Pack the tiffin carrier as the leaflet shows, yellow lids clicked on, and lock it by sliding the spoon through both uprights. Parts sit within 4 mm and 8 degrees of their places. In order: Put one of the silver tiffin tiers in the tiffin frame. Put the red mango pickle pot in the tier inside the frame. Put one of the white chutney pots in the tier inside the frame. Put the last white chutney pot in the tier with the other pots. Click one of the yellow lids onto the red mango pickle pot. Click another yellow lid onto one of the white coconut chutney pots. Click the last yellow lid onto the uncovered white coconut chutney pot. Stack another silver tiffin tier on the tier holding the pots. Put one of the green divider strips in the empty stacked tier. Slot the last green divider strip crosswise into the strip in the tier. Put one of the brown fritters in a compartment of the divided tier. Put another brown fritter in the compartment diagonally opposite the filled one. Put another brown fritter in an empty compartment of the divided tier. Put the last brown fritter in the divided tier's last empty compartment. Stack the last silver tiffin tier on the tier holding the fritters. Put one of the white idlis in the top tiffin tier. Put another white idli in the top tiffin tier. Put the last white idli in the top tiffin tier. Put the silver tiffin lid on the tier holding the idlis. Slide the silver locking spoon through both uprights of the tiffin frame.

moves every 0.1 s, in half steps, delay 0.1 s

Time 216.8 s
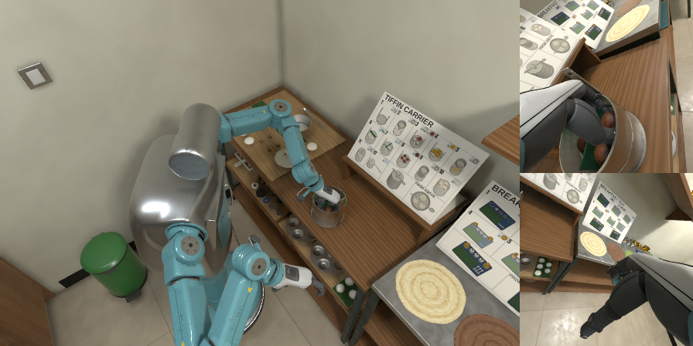C548 R506722343500600500600500497096t515488623i521606624m504606625e448712291 L543778443498600499402498521020t514477624i515430626m507456566e500715518

L501472504
L503468519503500497500
L505470533504502496500i501501499
L508482539505502493500t500500499e486480529
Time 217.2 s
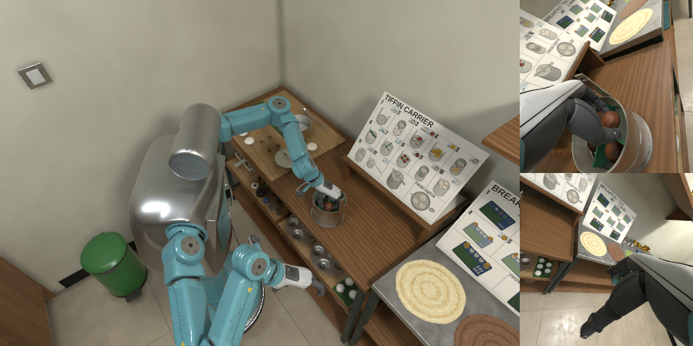C548 R506722343500600500600500497096t515488623i521606624m504606625e448712291 L544772445499600500402499521020t514477624i515430626m507456566e499712520

L506494537505502493500
L504500523i500501500
Lt501497500m499501508
Lt501494500i500503500m499501505
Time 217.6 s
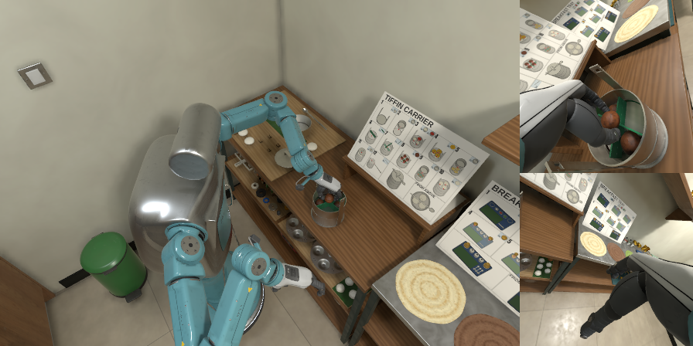C548 R506722343500600500600500497096t515488623i521606624m504606625e448712291 L545771452503600503402502522020t514478624i515430625m507456566e496709525

L500500500t501495500m500500501
L500500497i500504500
L496500480498500504500m500500497
L492500461495498507500t500498500
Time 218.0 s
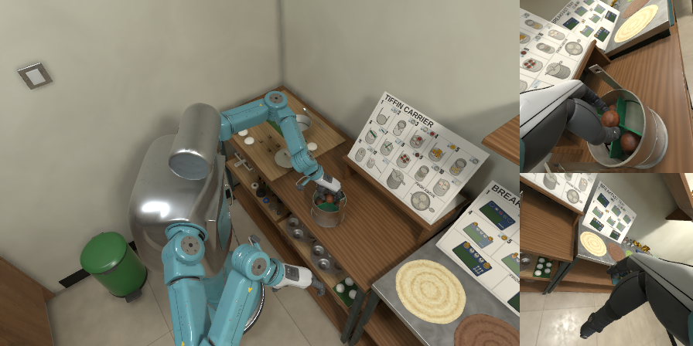C548 R506722343500600500600500497096t515488623i521606624m504606625e448712291 L545771451502600503402501522017t515476624i515430625m506456569e496709525

L493504458495498507500t500499500i501502499m500499500
L494510466496498504500m500500501
L497516481i500501500m500500502
L499520493t500499500m500500502
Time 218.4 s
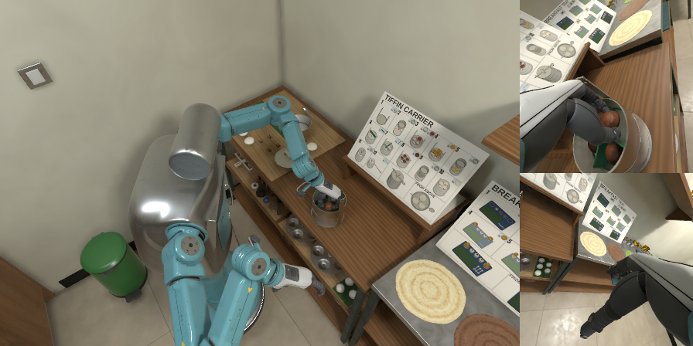C548 R506722343500600500600500497096t515488623i521606624m504606625e448712291 L543772443498600499402498521018t515476624i516430625m506456569e500711519

L500522500i499500500m500500502
L500522500m500500502
L500522500m500500502
L500520500
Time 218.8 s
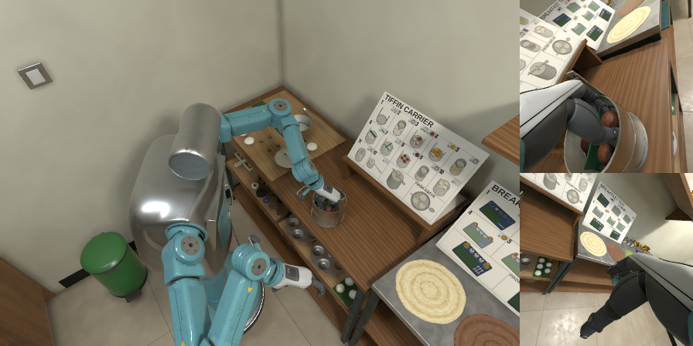C548 R506722343500600500600500497096t515488623i521606624m504606625e448712291 L543777443498600499402498521018t515476624i515429625m506457571e500714518

L500512500
Lm500500501
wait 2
Lt500499500
Lt500499500i500501500
Lt500501500i500499500
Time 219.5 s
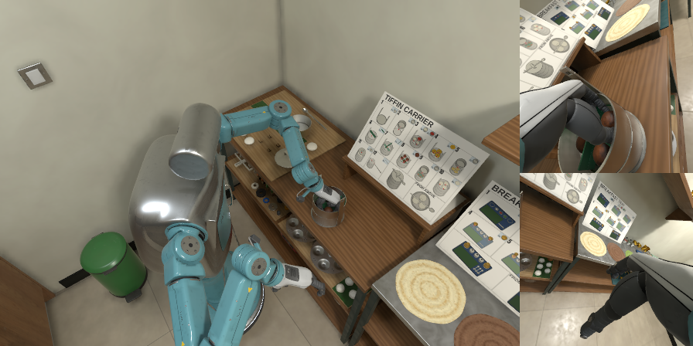C548 R506722343500600500600500497096t515488623i521606624m504606625e448712291 L543779443498600499402498521018t515476625i515429625m506457572e500715518

Lt500502500i500498500
L500498500t500503500i500497500
Li500498500
Lm500500499
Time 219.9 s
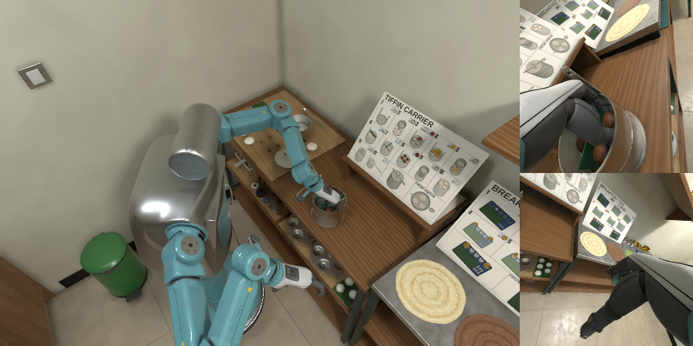C548 R506722343500600500600500497096t515488623i521606624m504606625e448712291 L543779443498600499402498521022t515479625i515427625m506457572e499715518

Li500499500
L500498500
L500494500e503488500
L500486500
L500476500i500501500m500500501
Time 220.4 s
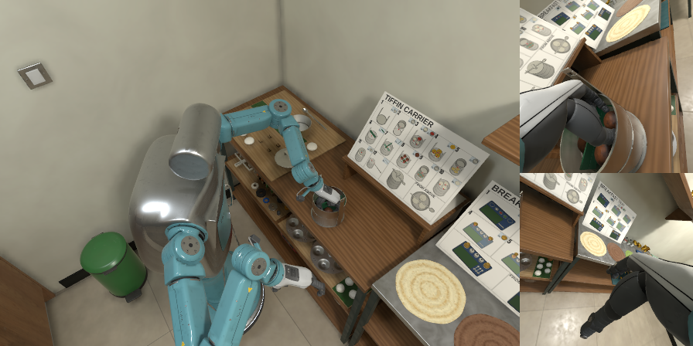C548 R506722343500600500600500497096t515488623i521606624m504606625e448712291 L543778443498600499402498521023t515479625i515426625m506457572e500714518

L502470509501502499500m500500502
L504466523503502497500
L506472537504502496500m500500502
L507488542505504493500
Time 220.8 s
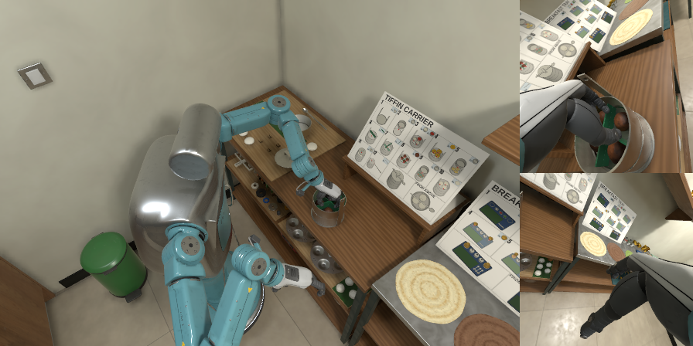C548 R506722343500600500600500497096t515488623i521606624m504606625e448712291 L544772445499600500402499521023t515479625i515426625m506457573e499711520

L507498532
L503502516501500499500
hold
hold
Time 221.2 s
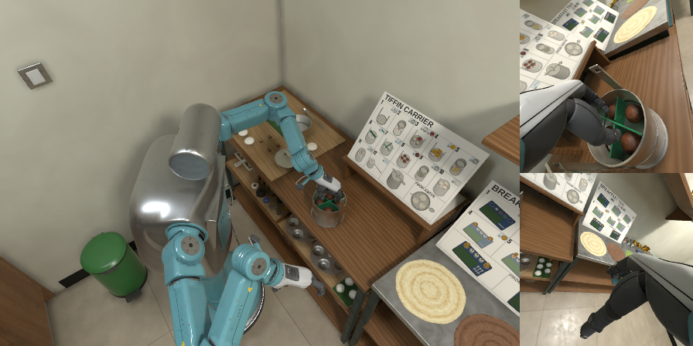C548 R506722343500600500600500497096t515488623i521606624m504606625e448712291 L545771452502600503403502523023t515479625i515427625m506457574e496710525

hold
Lt500495500i500505500
hold
Lt500495500i500505500
Lt500495500i500505500
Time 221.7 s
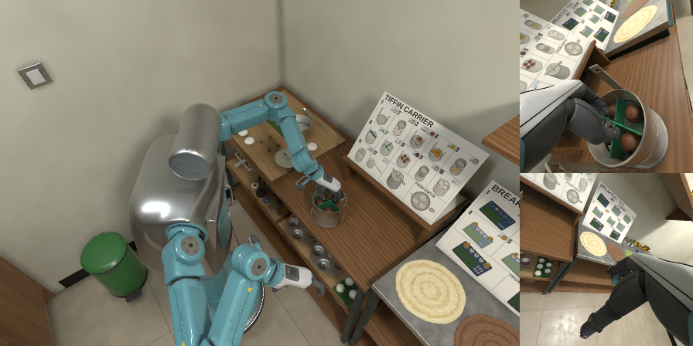C548 R506722343500600500600500497096t515488623i521606624m504606625e448712291 L545771452502600503403502523017t515475625i515431625m506457574e496710525

Lt500496499i500504499m500500499
Lt500499500i500502500m500499500
Lt500498499i500503499
Lt501496499i501505499m500500497
L499504501t500499500i500501500m499500500
L499510501t500497500i500502500m500500499
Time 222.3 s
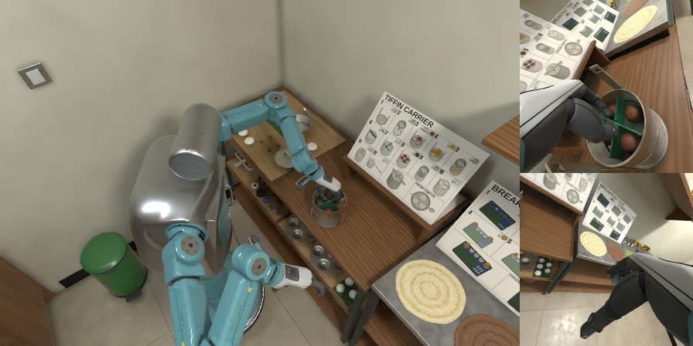C548 R506722343500600500600500497096t515488623i521606624m504606625e448712291 L545771452502600503403502523008t515470624i515437624m507456573e496710525

L500516500501500499500i500502500m500500497
L500516500t500502501i500498501m500500501
L500512500
L500506500
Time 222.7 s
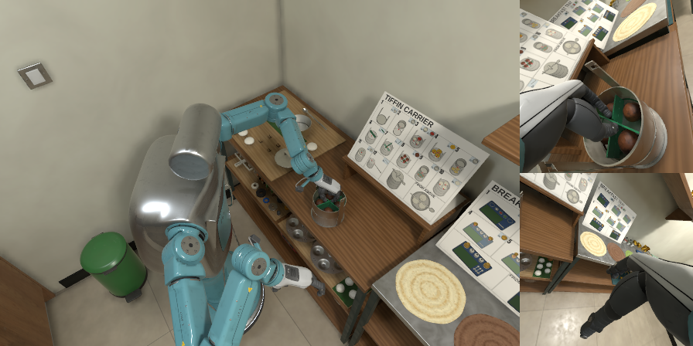C548 R506722343500600500600500497096t515488623i521606624m504606625e448712291 L545773452503600503403502523006t515468624i516438625m506456571e496711525

hold
Lm500500501
hold
L500500500500494500500
L500498500500480500500
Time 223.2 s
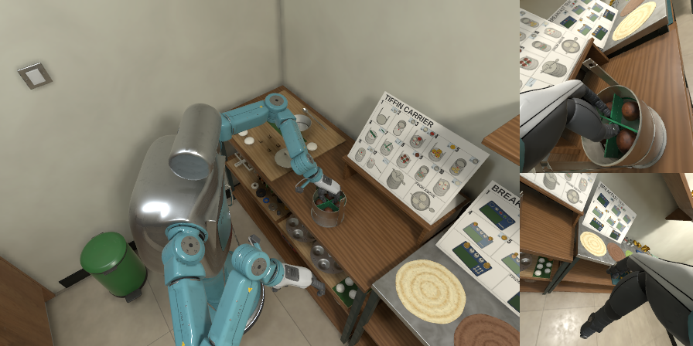C548 R506722343500600500600500497096t515488623i521606624m504606625e448712291 L545774452503600503403502523010t515471625i516435626m506457574e496712525

L500498500499470501500e511498482
L500500500499468499500
L501500499500474500500
L500500500500482500500
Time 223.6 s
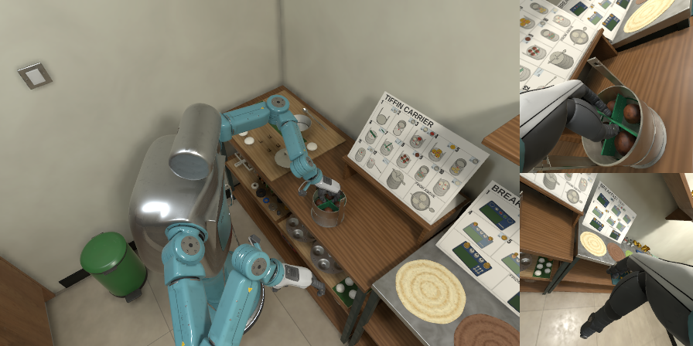C548 R506722343500600500600500497096t515488623i521606624m504606625e448712291 L545774452502600503400502505010t515471625i516435626m506456574e498712521

L500500500500490500500
hold
L500500500500508500500
L500500500500526500500
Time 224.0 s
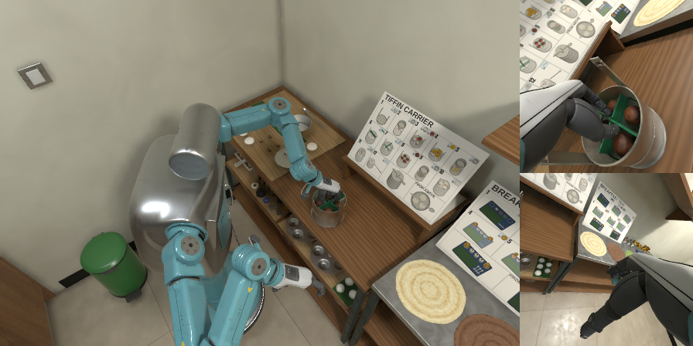C548 R506722343500600500600500497096t515488623i521606624m504606625e448712291 L545774452502600503400502496010t515471625i516435626m506456574e499713519

L501500501500540500500
L500500500500550500500
L500500500500550500500e481484533
L500500500500544500500
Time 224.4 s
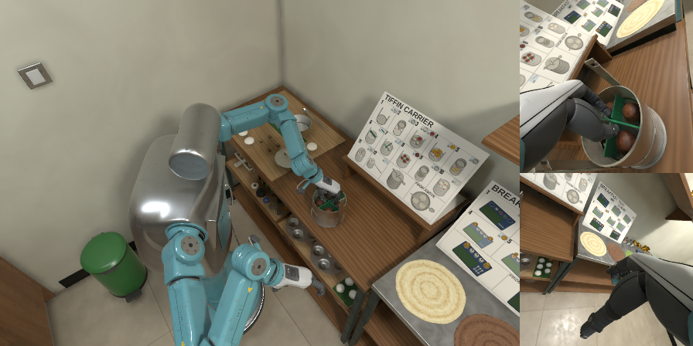C548 R506722343500600500600500497096t515488623i521606624m504606625e448712291 L545774452503600503402502522010t515471625i516435626m506456574e496712525

L501498501500534500500
L500500500500524500500
L500500500499512499500
L500500500
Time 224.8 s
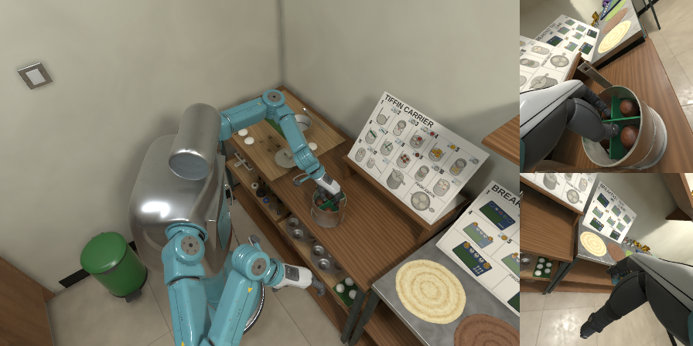C548 R506722343500600500600500497096t515488623i521606624m504606625e448712291 L545774452504600502412502547010t515471625i516435626m506456574e494710528

L500498500499494501500
L500494500501480501500
L499482499500478500500
L499466499500488500500
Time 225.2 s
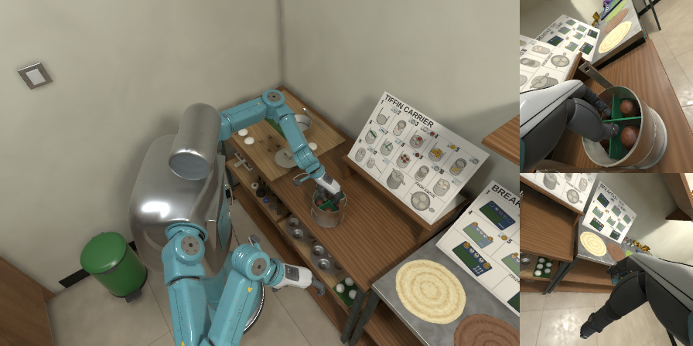C548 R506722343500600500600500497096t515488623i521606624m504606625e448712291 L545773452503600502409502542010t515471625i516435626m506456574e494710528

L501444501
L501424501e498456504
L500412500e497448505
L500410500e497452503
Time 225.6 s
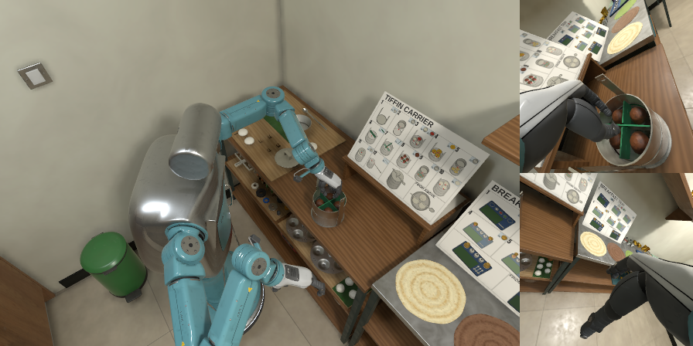C548 R506722343500600500600500497096t515488623i521606624m504606625e448712291 L545762452503600502407502538010t515471625i516435626m506456574e494705528

L500424500e497462500
L500442500e497470500
L500464500
L500484500
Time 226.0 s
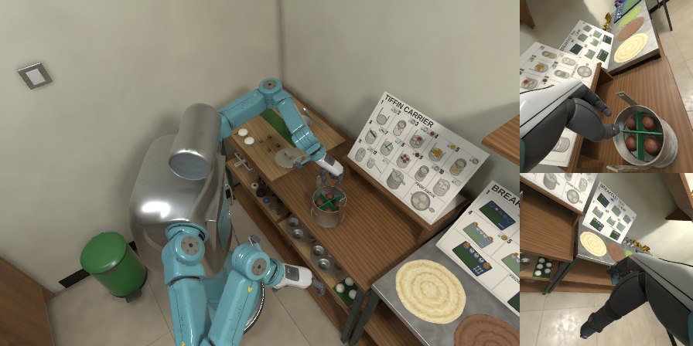C548 R506722343500600500600500497096t515488623i521606624m504606625e448712291 L545746452503600502407502538010t515471625i516435626m506456574e493696529

hold
L500500500
hold
Lt500502500i499496500m500500501
Lt499517502i499481500m499496512
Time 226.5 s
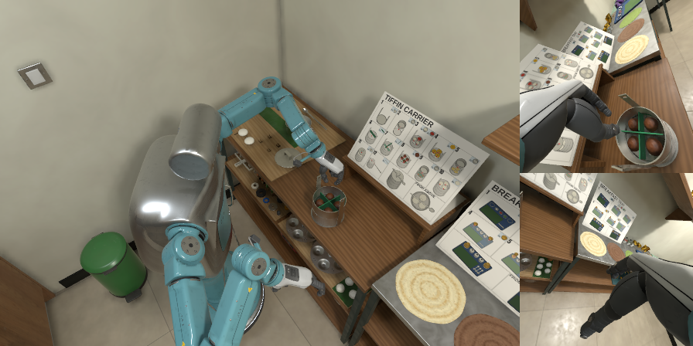C548 R506722343500600500600500497096t515488623i521606624m504606625e448712291 L545744452503600502407502538010t515471625i516435626m506456574e493695529

Lt497538498i499457493m498473534
Lt498549490i504447485m497436537
Lt501545484i505461485m499423519
Lt502530483i503481490m500445500
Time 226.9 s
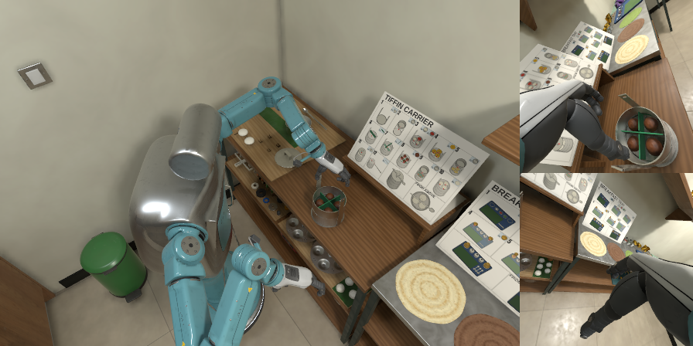C548 R506722343500600500600500497096t515488623i521606624m504606625e448712291 L545744452503600502407502538096t513514621i517386617m503413616e493695529

Lt501514489i503491494
Lt501505495i502494496m500490495
Lt500502498i502496497m500494497
L498502513t500499500i501500500m500498500
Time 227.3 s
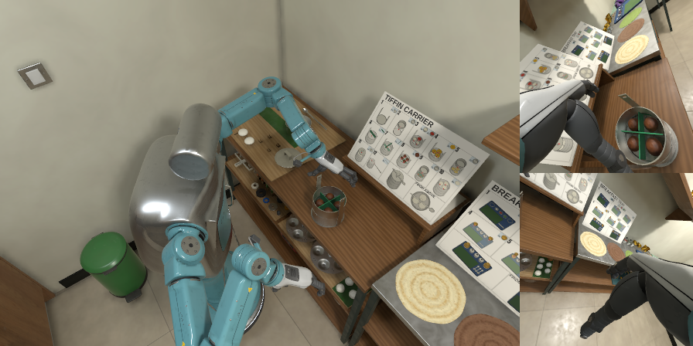C548 R506722343500600500600500497096t515488623i521606624m504606625e448712291 L545744452503600502407502538096t515535607i521371608m504372609e493695529

L494508535t500499501
L489516566499498501500
L485520588
L483524604
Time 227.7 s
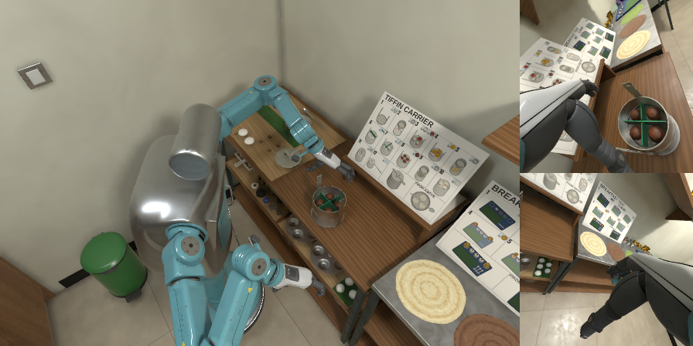C548 R506722343500600500600500497096t515488623i521606624m504606625e448712291 L543746462503600502407502537096t515535608i521372608m504371610e489697534

L481524608499498501500e417516569
L479526609e413514561
L481524608499498501500e413512550
L482524609500498503500
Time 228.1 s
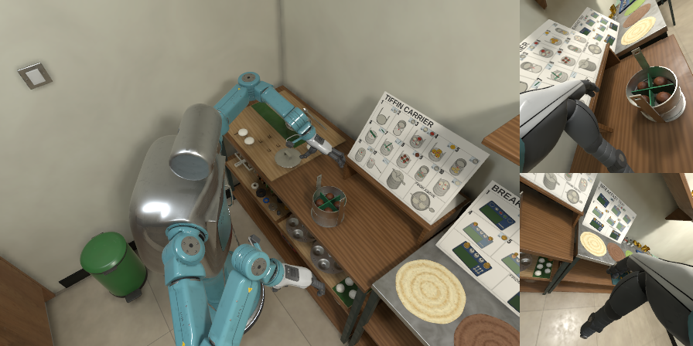C548 R506722343500600500600500497096t515488623i521606624m504606625e448713291 L539751485503600501407502536096t515535608i521372608m504372610e472701549

L481524611500496503500
L481528611
L482526609499498501500
L482524609497498503500
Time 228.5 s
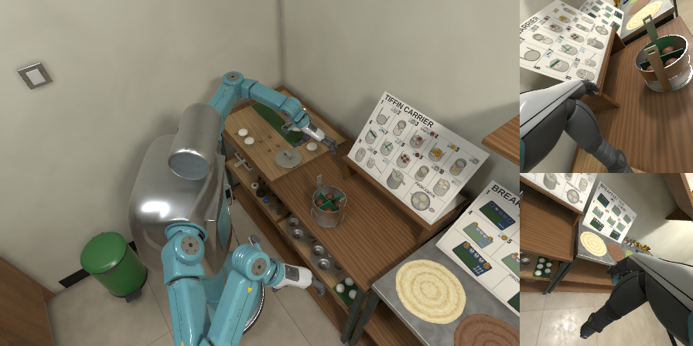C548 R506722343500600500600500497096t515488623i521606624m504606625e448712291 L535757508501600500406501534096t515535608i521372608m504372610e454703557

L482524609499496501500
L482524609499496501500
L482526609
L482524609499498501500
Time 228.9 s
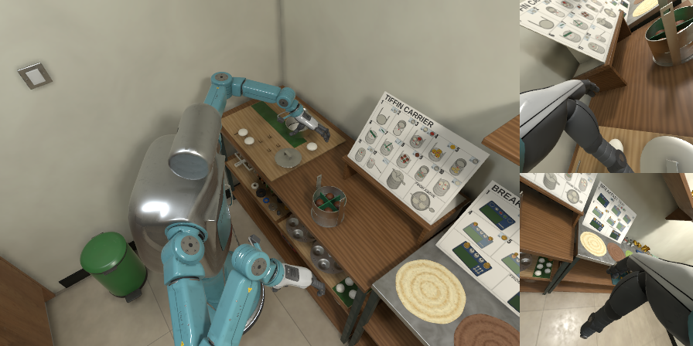C548 R506722343500600500600500497096t515488623i521606624m504606625e448712291 L531762532500600498405501532096t515535608i521372608m504372610e441704559

L481526608
L479526609500498503500e489506499
L481526611e499508499
L482524609500498500500
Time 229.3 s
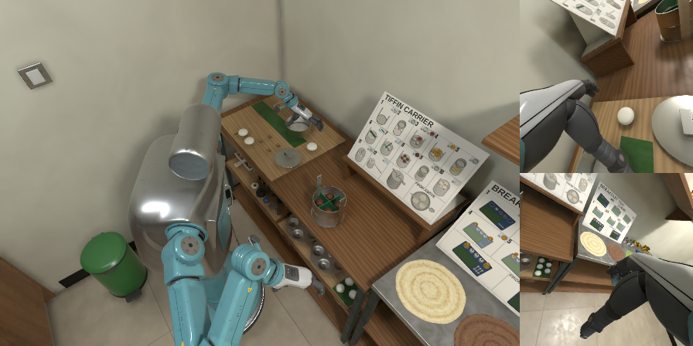C548 R506722343500600500600500497096t515488623i521606624m504606625e448712291 L527768555499600497405500531096t515535608i521372608m504372610e436705559

L483522604500498500500
L483522590
L489516569
L493510544
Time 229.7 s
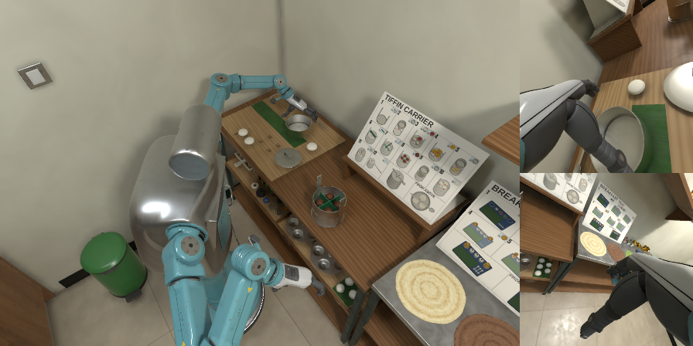C548 R506722343500600500600500497096t515488623i521606624m504606625e449713291 L524772576499600496405500530096t515535608i521372608m504372610e439706559

L498504518
hold
hold
L504518502500498500500
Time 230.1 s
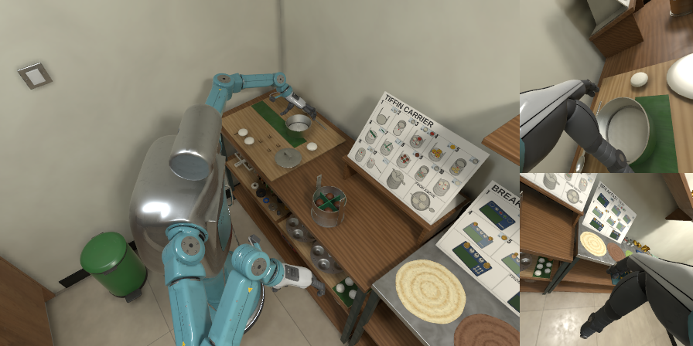C548 R506722343500600500600500497096t515488623i521606624m504606625e449713291 L523773580499600497405500530096t515535608i521372608m504372610e441706559

L507536505
L505542503
L504536502501500501500
L503530500
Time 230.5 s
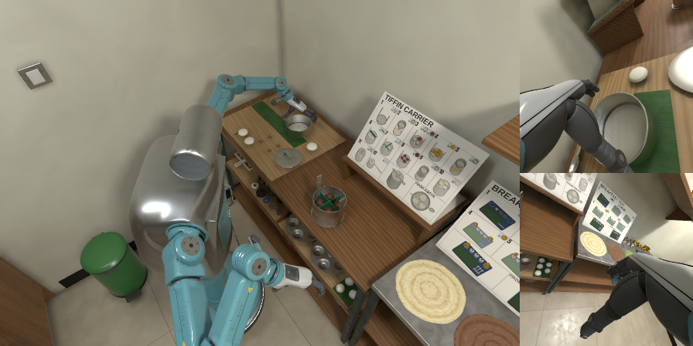C548 R506722343500600500600500497096t515488623i521606624m504606625e449713291 L524780580498600497404500529096t515535608i521372608m504372610e444707559

L501522501
L499514501
hold
hold
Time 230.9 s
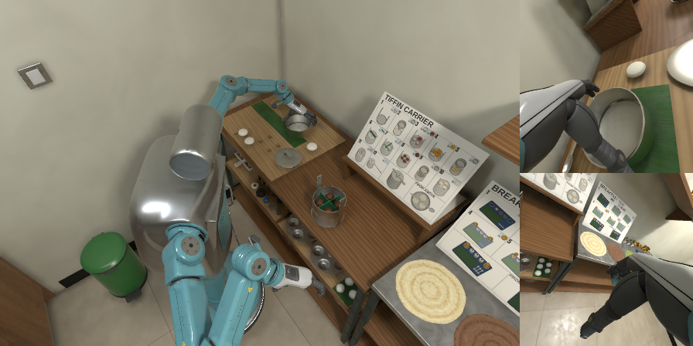C548 R506722343500600500600500497096t515488623i521606624m504606625e449713291 L524784581498600497404499529096t515535608i521372608m504372610e447709558

hold
Lt500495505i500506505m500506505
Lt500489508i500511509m500511509
Lt500488508i500512509m500512509
Lt500494505i500513509m500513509
Lt500504497i500502501m500507504
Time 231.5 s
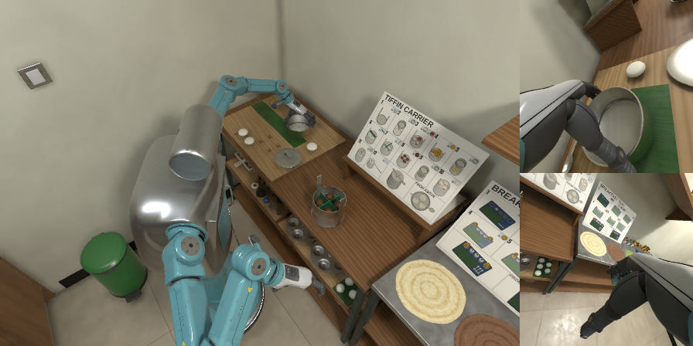C548 R506722343500600500600500497096t515488623i521606624m504606625e449713291 L524784581498600497404499529096t515528614i521380616m504381618e447709558

Lt500497500i500507502m500502499
Lt500486506i499511503m500503498
Lt501476510i499515504m500505499
L500496500
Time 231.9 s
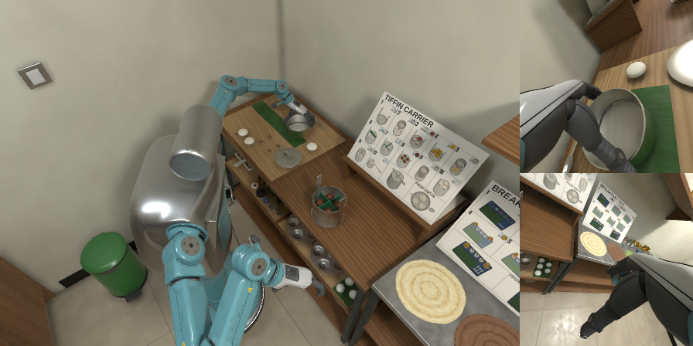C548 R506722343500600500600500497096t515488623i521606624m504606625e449713291 L524784580498600497404499529096t516528614i521385618m504385619e447709558

L501486499t500476508i499518506m500510503
L504468486499498499500i499519507m501511504
L506450465t499478508
L509438441500494500500
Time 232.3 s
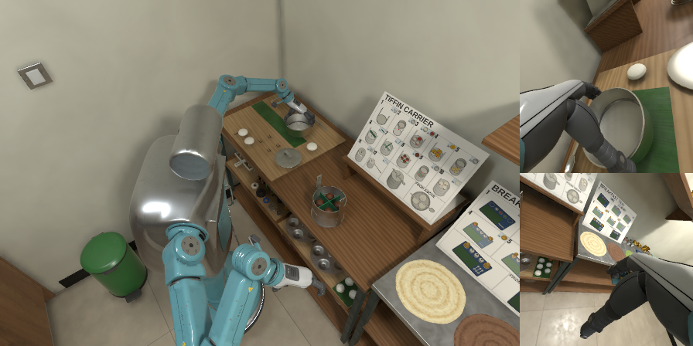C548 R506722343500600500600500497096t515488623i521606624m504606625e449713291 L525781579498600497404499529096t516524616i521384617m504384620e445708559

L513434421500490500500
L515436412500488500500
L515442409500488500500
L515446406499486499500
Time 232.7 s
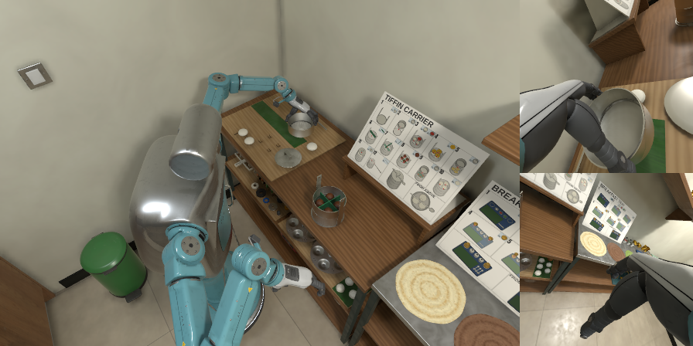C548 R506722343500600500600500497096t515488623i521606624m504606625e449713291 L527767564498600497403499523096t515525617i521384618m504385620e436705559

L516448403497484500500
L517448402497484500500
L517452402500482500500
L517454399500482500500
